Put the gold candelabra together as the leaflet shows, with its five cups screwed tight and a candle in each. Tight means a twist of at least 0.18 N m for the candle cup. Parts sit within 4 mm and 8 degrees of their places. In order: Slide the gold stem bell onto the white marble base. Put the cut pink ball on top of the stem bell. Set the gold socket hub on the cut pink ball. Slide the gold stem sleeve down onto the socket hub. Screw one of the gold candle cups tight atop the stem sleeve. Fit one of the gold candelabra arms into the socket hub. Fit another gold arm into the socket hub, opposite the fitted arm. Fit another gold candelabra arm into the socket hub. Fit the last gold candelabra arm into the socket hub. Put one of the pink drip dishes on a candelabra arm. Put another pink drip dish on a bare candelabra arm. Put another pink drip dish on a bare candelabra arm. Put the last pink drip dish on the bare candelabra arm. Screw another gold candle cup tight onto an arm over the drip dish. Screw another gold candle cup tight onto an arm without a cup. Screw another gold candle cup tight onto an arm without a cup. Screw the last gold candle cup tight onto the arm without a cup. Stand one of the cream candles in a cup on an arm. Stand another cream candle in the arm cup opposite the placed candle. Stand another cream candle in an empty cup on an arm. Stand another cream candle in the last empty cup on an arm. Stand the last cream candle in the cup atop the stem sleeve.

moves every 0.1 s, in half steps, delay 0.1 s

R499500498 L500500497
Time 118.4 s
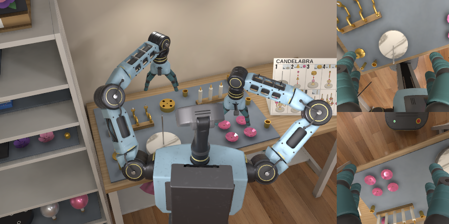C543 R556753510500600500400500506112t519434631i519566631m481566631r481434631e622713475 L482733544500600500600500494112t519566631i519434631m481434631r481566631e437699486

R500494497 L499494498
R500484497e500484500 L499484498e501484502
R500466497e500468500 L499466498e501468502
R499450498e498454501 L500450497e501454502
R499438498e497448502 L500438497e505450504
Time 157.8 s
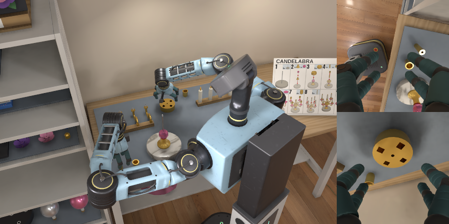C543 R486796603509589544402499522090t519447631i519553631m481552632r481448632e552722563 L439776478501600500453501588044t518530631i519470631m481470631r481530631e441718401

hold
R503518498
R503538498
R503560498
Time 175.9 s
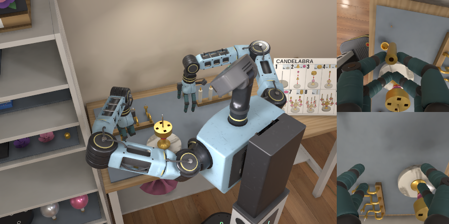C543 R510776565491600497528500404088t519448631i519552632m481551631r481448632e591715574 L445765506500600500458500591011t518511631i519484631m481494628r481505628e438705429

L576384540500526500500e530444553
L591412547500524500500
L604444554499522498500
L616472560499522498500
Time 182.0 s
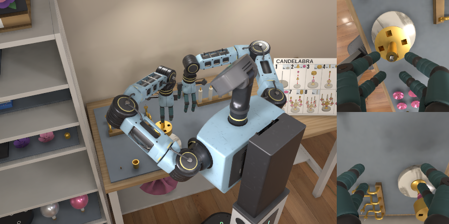C543 R510776565491600497528500404088t519448631i519552632m481551631r481448632e591715574 L486763530499600498495502600040t518527631i519471631m481479630r481521630e451698464

L475442477500490500500e493478468
L455458461500484500500m500498501e482482451
L429478443500474500500i500501500
L414492433500466500500m500499500
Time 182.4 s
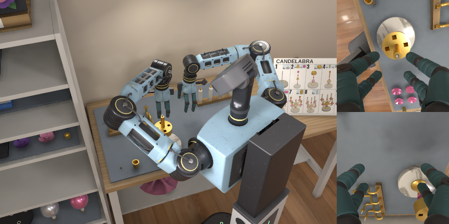C543 R510776565490599497528500404088t519448631i519552632m481551631r481448632e591715574 L481754526499600499488501599041t518528631i519471631m481473631r481527631e450694458

L416510433500464500500
L428528442500466500500
L438564452500462500500
L445596457500458500500
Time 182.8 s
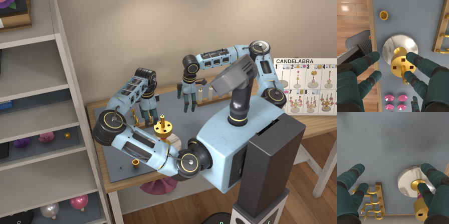C543 R510776565490600497528500404088t519448631i519552632m481551631r481448632e591715574 L467756515500600499467501594040t518528631i519472631m481472631r481527631e443696444

L450620460500452500500e476542465
L455630461501452502500e481542475
L462628466501454502500e483542485
L470616470501458502500e484542489
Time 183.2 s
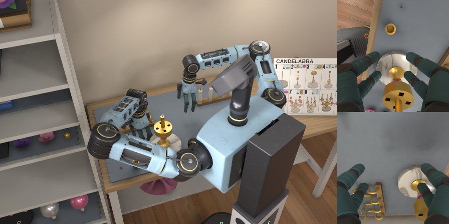C543 R510776565491600497528500404088t519448631i519552632m481551631r481448632e591715574 L458778508501600500441501581040t518528631i519472631m481472631r481527631e439703437

L477592480501466502500
L485564487501476502500
L494536492
L499514496500494500500
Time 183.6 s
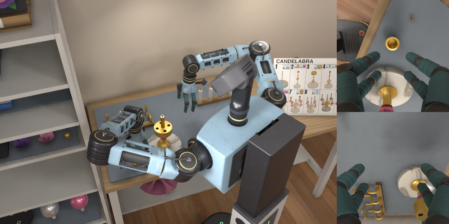C543 R509776565491600497528500404088t519448631i519552632m481551631r481448632e591715574 L453794504500600500426500568040t518528631i519472631m481472631r481527631e437710435

hold
hold
hold
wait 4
L500516500
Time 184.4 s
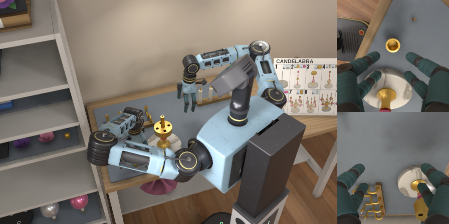C543 R510776565491600497528500404088t519448631i519552632m481551631r481448632e591715574 L453795504500600500426500567040t518528631i519472631m481472631r481527631e436710435

L499536498501502502500e495524506
L499558498e492544509
L499568498e492550513
L502564499
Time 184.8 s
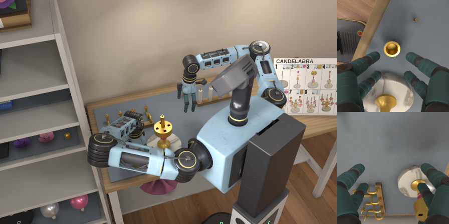C543 R510776565491600497528500404088t519448631i519552632m481551631r481448632e591715574 L453802504500600500426500567040t518528631i519472631m481472631r481527631e436714436

L502550499
L503530498
hold
hold
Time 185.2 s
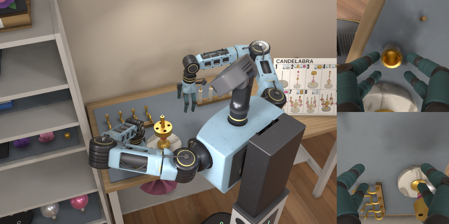C543 R510776565491600497528500404088t519448631i519552632m481551631r481448632e591715574 L453810504500600500426500567040t518528631i519472631m481472631r481527631e435720439

hold
Lt500494500i500506500m500505500r500495500
Lt500488500i500512500m500511500r500489500
Lt500488500i500512500m500511500r500489500
Lt500498499i500505499m500504499r500496499
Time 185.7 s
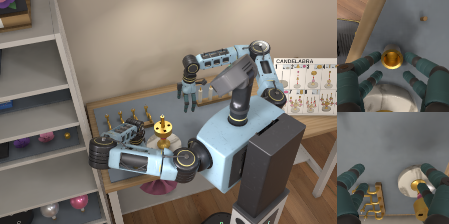C543 R510776565491600497528500404088t519448631i519552632m481551631r481448632e591715574 L453810504500600500426500567030t518523631i519476631m481476631r481524631e435720439

Lt500491496i500519493m500515494r500485494
Lt500481490i500533482m500527485r500473485
L500496500t500475488i500538478m500532481r500468481
L502480499m500522486r500478486
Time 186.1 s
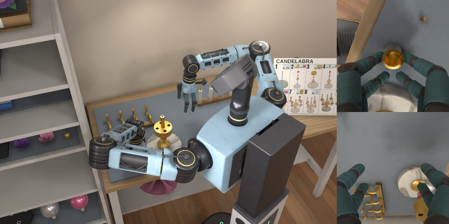C543 R510776565491600497528500404088t519448631i519552632m481551631r481448632e591715574 L453810504500600500426500567023t518520630i519480631m481492626r481508626e435720438

L503460500500498500500t501474488i500539477m500521487r500479487
L505428504500488500500
L508400511500476500500
L512376516500458500500
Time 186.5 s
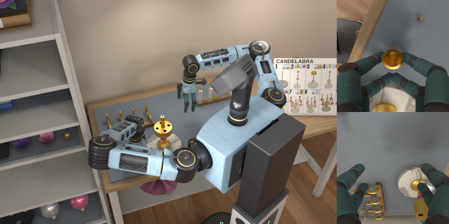C543 R510776565491600497528500404088t519448631i519552632m481551631r481448632e591715574 L453804505500600501425500566022t519519630i519480631m481495625r481505625e435718437

L517362519500444500500e513444500
L520356523499434498500e518436507
L522354526499430498500
L526354531499430498500
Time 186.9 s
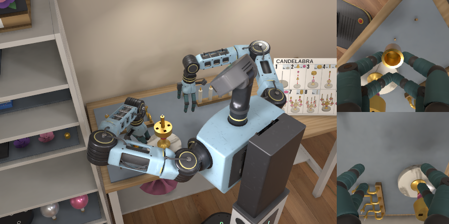C543 R510776565491600497528500404088t519448631i519552632m481551631r481448632e591715574 L455781508500600501408499540022t519519630i519480631m481495625r481505625e437708435

L529360535497432500500
L535376543499436498500
L542398551500440500500
L550434565500446500500
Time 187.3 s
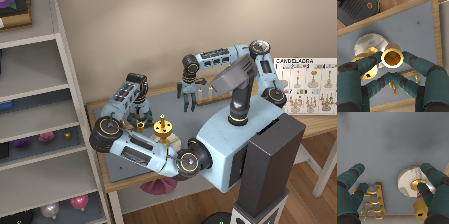C543 R510776565491600497528500404088t519448631i519552632m481551631r481448632e591715574 L460756514500600500400500499022t519519630i519480631m481495625r481505625e442698440

L557468575500448500500
L563492583500450500500
L564504584502450499500
L550514565502458499500
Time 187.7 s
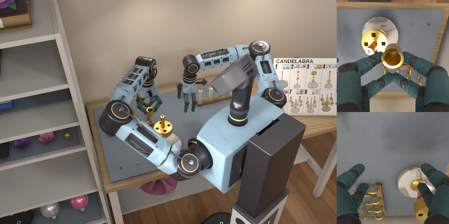C543 R510776565491600497528500404088t519448631i519552632m481551631r481448632e591715574 L469748527500600499406499466022t519519630i519480631m481495625r481505625e449692454

L533524540502468499500
L515522516t499474488i501539476e514500522
L505512504503492500500e507498510
Li501539476
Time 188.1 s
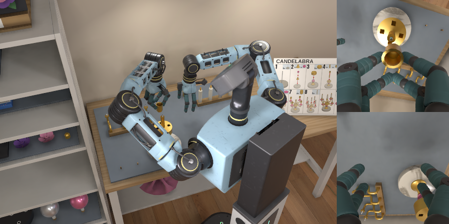C543 R510776565490600497528500404088t519448631i519552632m481551631r481448632e591715574 L477751537500600499415500447022t519519630i519480631m481495625r481505625e455692463

Li501539476
Li501539476
Li501539476
Li501539476
Li501539476
L499498496i501539476
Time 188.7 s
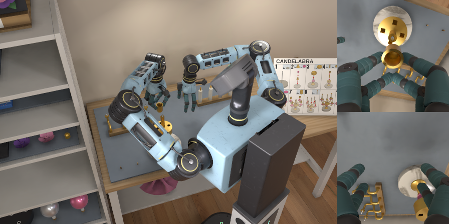C543 R510776565490600497528500404088t519448631i519552632m481551631r481448632e591715574 L477752537500600500416500446022t518519630i519480631m481495625r481505625e455691463

Li501539476
Li501539476
L500500497i501539476
Li501539476
Li501539476
L502500496i501539476
L506500491i501539476
L507502490i501539476
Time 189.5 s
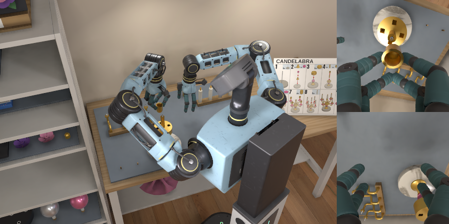C543 R510776565490600497528500404088t519448631i519552632m481551631r481448632e591715574 L476752537500600500416500446022t518519630i519480631m481495625r481505625e455691463

L508502487i501539476
L509504488502500499500t500475489i501539476
L509504488i501539476
L509504488i501539476
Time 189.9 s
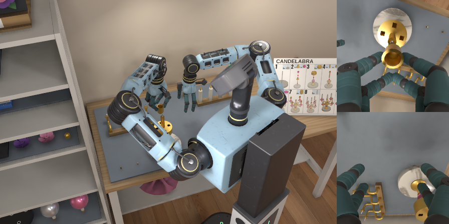C543 R510776565490600497528500404088t519448631i519552632m481551631r481448632e591715574 L478753535500600500416500446022t518519630i519480631m481495625r481505625e454691462

L506502488i501539476
L506504491i501539476
L504508492i501539476
L504512495i501539476
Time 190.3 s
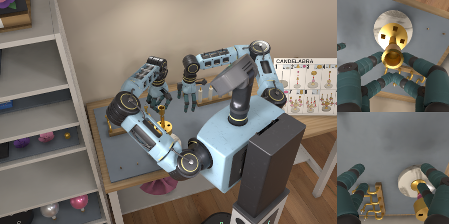C543 R510776565490600497528500404088t519448631i519552632m481551631r481448632e591715574 L479753533500600501416501446022t518519630i519480631m481495625r481505625e453691461

L502512496i501539476
L500512497
L500512497
L499510498
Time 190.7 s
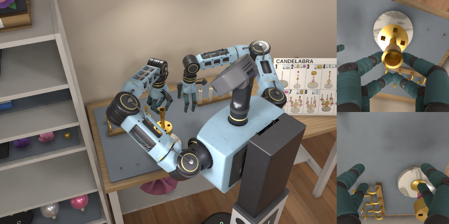C543 R510776565490600497528500404088t519448631i519552632m481551631r481448632e591715574 L479756533500600501416501446022t518519630i519480631m481495625r481505625e453691461

L499506498501500502500i501540476
hold
hold
L499500498500500500500
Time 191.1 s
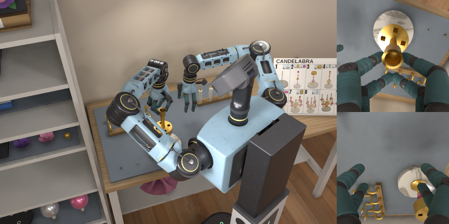C543 R510776565490600497528500404088t519448631i519552632m481551631r481448632e591715574 L479756533500600501416501446022t518519630i519480631m481495625r481505625e453692461

hold
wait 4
L503500500501522502500
L507500500501550502500
L514500502500586500500
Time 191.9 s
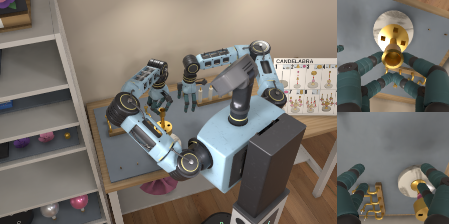C543 R510776565490600497528500404088t519448631i519552632m481551631r481448632e591715574 L479756533500600501414501448022t518519630i519480631m481495625r481505625e453692461

L518500501500612500500
L520500497500628500500
L522500493501634502500
L520500487501634502500
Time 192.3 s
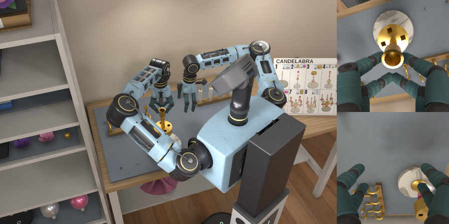C543 R510776565490600497528500404088t519448631i519552632m481551631r481448632e591715574 L482756534501600501400501508022t518519630i519480631m481495625r481505625e452696463

L518502484500634500500
L514502479500636500500e490518500
L510500477500636500500
L506500475500636500500
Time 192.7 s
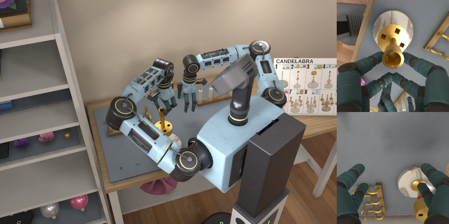C543 R510776565490599497528500404088t519448631i519552632m481551631r481448632e591715574 L486756532501600500439501579022t518519630i519481631m481495625r481505625e450699464

L502502473500634500500
L498502474500634500500
L493500475500634500500
L487502477500636500500e485518487
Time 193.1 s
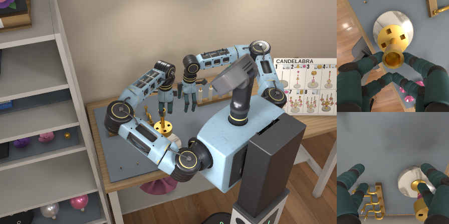C543 R510776565490599497528500404088t519448631i519552632m481551631r481448632e591715574 L487756528500600499518501598022t518519630i519481631m481495625r481505625e447703462

L484502479500636500500
L481500482500636500500
L479500486500634500500
L476502491500634500500
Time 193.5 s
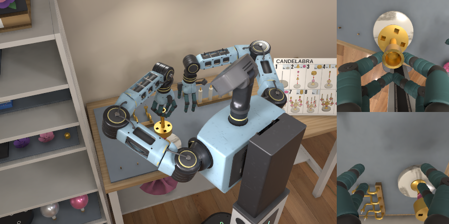C543 R510776565490599497528500404088t519448631i519552632m481551631r481448632e591714574 L484756525499600499586501552022t518520630i519481631m481495625r481505625e445706460

L476502495501634502500
L477500500500636503500e494514495
L478500504500636503500
L480500510498636501500
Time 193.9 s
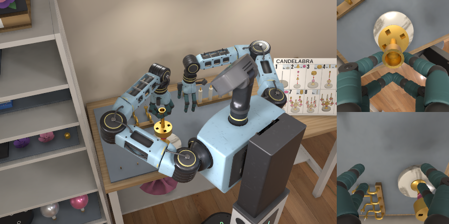C543 R510776565490599497528500404088t519448631i519552632m481551631r481448632e591715574 L480756524499600501596501471022t518520630i519481631m481495625r481505625e443710458

L482500513498634501500
L487500515500634500500
L491502517500634500500
L496502518501636502500e505508514
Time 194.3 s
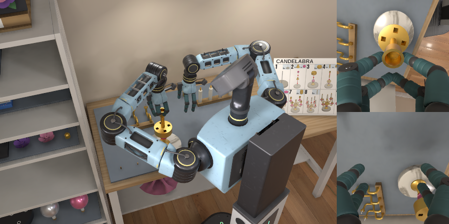C543 R510776565490599497528500404088t519448631i519552632m481551631r481448632e591715574 L477756527499600501542501409022t518519630i519481631m481495625r481505625e443713460

L501500517501628502500
L501500512501590502500
hold
hold
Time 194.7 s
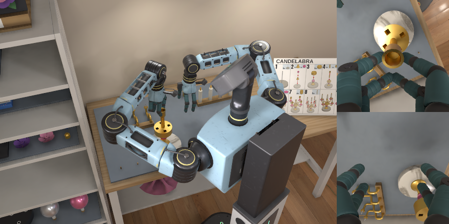C543 R510776565490600497528500404088t519448631i519552632m481551631r481448632e591715574 L477756531500600501469501405022t518519630i519481631m481495625r481505625e444715462

hold
L498500497500500500500
hold
Li501539475
L499500496500500500500
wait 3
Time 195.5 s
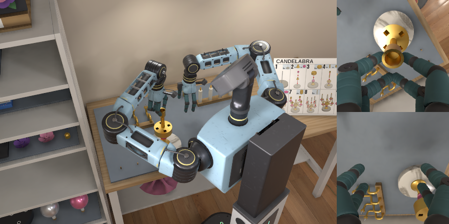C543 R510776565490599497528500404088t519448631i519552632m481551631r481448632e591715574 L477757531500600501463501407022t518519630i519481631m481495625r481505625e444715462

L498500497501496502500t500478491i501535480m500519489r500482489
L498500497501494502500t500491497i500516494m500508496r500492496
L499500496501488502500t500501500i500499500m500499500r500501500
L498502494500482500500t500503500i500497500m500496500r500504500
L497502492500468500500t500505500i500496500m500494500r500505500
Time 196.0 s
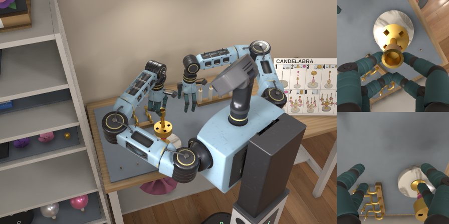C543 R510776565490599497528500404088t519448631i519552632m481551631r481448632e591715574 L477756531499600502466501406025t518520630i519479631m481494626r481506626e444715462

L499500488500452500500i500497500r500504500
L501498484500422500500t500502500m500497500
L504500479500394500500m500493502r500508502
L507500477499374498500t500500501m500490504r500511504
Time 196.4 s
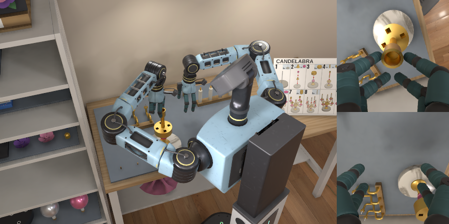C543 R510776565491600497528500404088t519448631i519552632m481551631r481448632e591715574 L477757529499600501493501400033t518525630i519475631m481488626r481510626e443714461

L510500477499368498500m500489504r500512504e496484485
L513500480500366497500t500501500m500491503r500509503
L515500483502366499500t500501500r500506502
L520500487502366499500i500499500
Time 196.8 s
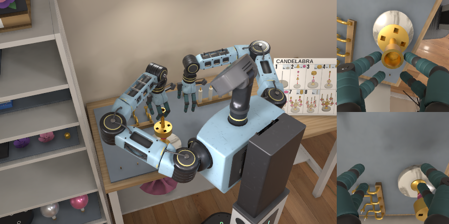C543 R510776565491600497528500404088t519448631i519552632m481551631r481448632e591715574 L478757526499600500567501425033t518525631i519475631m481478630r481522630e443712459

L521498491500366500500m500498501r500502501
L522500496500366500500
L523500500500366500500e510478507
L521500504502366499500r500501500
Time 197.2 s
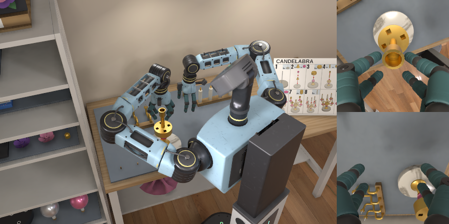C543 R510776565491600497528500404088t519448631i519552632m481551631r481448632e591715574 L482757524499600500600501499035t518526631i519474631m481475631r481525631e443710459

L519498508502366499500
L517498512502366499500
L512498516500366500500
L509500518500366500500
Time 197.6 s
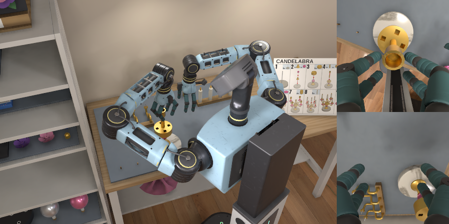C543 R510776565491600497528500404088t519448631i519552632m481551631r481448632e591715574 L485757526500600500568500573035t518526631i519474631m481475631r481526631e445706461

L505500519500366500500e518476514
L502498519503366500500
L496498518503366500500
L492498516502366499500
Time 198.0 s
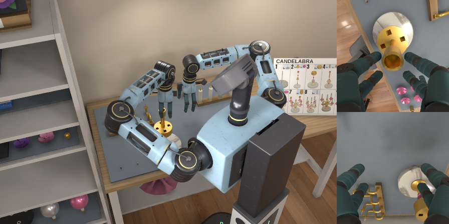C543 R510776565491600497528500404088t519448631i519552632m481551631r481448632e591715574 L486757530500600500492500600035t518526631i519474631m481475631r481526631e448702463

L488500514502366499500
L483498511500366500500
L483498508500366500500
L481498505500366500500e512476496
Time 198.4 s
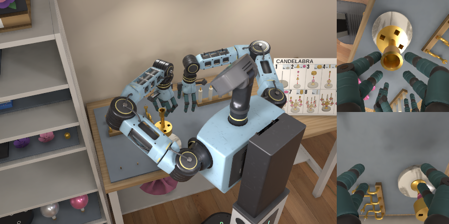C543 R510776565491600497528500404088t519448631i519552632m481551631r481448632e591715574 L484757533500600500421500561035t518526631i519474631m481475631r481526631e450699464

L480500500500366500500
L479498496501366502500
L480498490501366502500
L482500486502366499500
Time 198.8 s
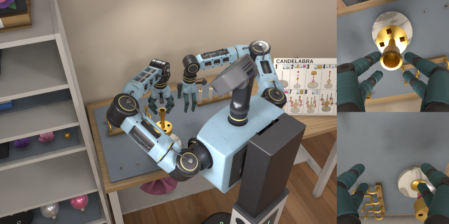C543 R510776565490600497528500404088t519448631i519552632m481551631r481448632e591715574 L481757534500600500402499482035t518526631i519474631m481475631r481526631e452695463

L485500484502374499500
L490498487502414499500
L496498491500458500500
hold
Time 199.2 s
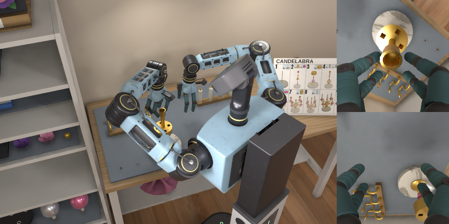C543 R510776565490600497528500404088t519448631i519552632m481551631r481448632e591715574 L478757531500600500440500420035t518526631i519474631m481475631r481526631e453691460

hold
L502500499500500500500
hold
Lt500495500i500506500m500506500r500494500
L502498499t500497499i500504499m500504499r500496499
